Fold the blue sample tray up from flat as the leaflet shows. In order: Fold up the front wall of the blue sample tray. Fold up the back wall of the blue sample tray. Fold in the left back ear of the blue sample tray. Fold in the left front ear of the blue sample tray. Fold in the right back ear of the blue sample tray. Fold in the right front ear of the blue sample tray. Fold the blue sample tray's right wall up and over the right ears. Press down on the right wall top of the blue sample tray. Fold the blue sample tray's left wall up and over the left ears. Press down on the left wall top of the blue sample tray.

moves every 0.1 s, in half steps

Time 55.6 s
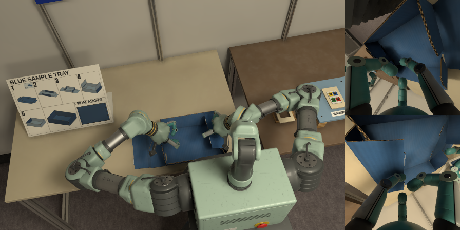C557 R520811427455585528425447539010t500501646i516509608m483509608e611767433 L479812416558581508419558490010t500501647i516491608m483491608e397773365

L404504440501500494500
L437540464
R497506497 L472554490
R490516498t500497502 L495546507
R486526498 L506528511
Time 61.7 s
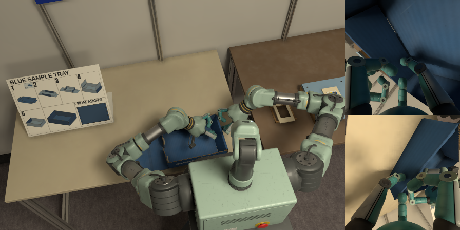C557 R534823437444582488420442483010t500499647i516509608m483509608e633770422 L522828435567573513428568486011t500502647i516491608m483491608e427797387

R481502494 L550500505
R478502490t500502500 L550502505
Rt500506498 L547510503
Rt500508498 L535514500t500498500
L522508499
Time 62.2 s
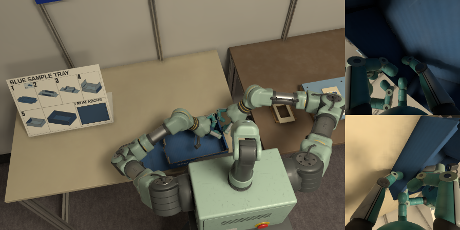C557 R533823438444582489419443483013t500494649i516509608m483509608e632770423 L527829437568572515430570485014t500507650i516491608m483491608e430799388

R485502489499500502500t500510496 Lt500494498
Rt500509496 Lt500493498
Rt500511495 Lt500493497
Rt500511495 Lt500491496
R487502490t500512494 L521502496t500490496
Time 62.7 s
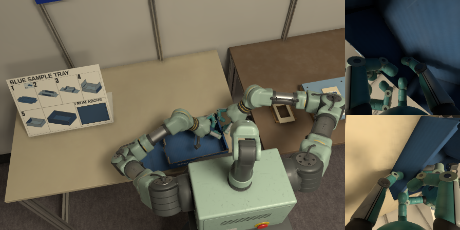C557 R533823438445583489419444483013t500494649i516509608m483509608e632770423 L527829437568572515430569485013t500505649i516491608m483491608e430799388

R508502492t500513494 L502500490499502497500t500490495
R533498495t500514493 L478498480t500489495
R538470488499500502500t500514493 L473498477500502500500t500489494
R530434481501500498500t500510494 L473496482
R498424464502500496500t500499501 Lt500502501
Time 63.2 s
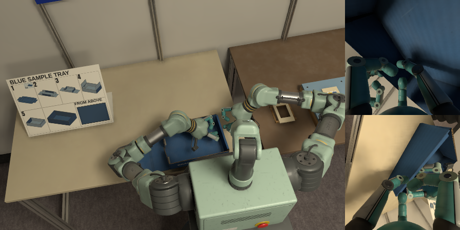C557 R538818436444582489419443483015t500509642i516509608m483509608e636768421 L524830434568572514430569485014t500493643i516491608m483491608e427799386

R465442454501500494500t500493504 Lt500506503
R457478459501500494500t500492505
R468510473501500492500t500494503 Lt500504502
R486528487
R500538496
